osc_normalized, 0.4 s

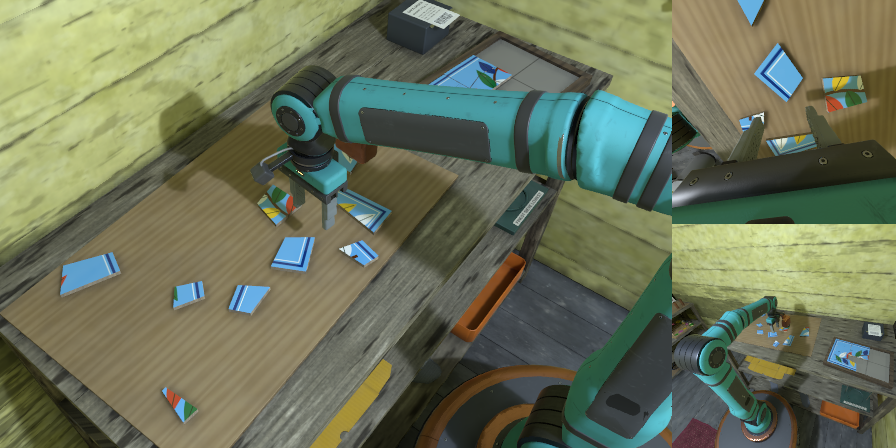R 566 113 95, 0 -1 -100, 100 3 0, 59. Camera 51 563 856, 47 -46 -76, -70 -72 0

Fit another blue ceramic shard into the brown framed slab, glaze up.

[-0.055, 0.627, -0.104, 0.007, 0.003, 0.380, -0.08]
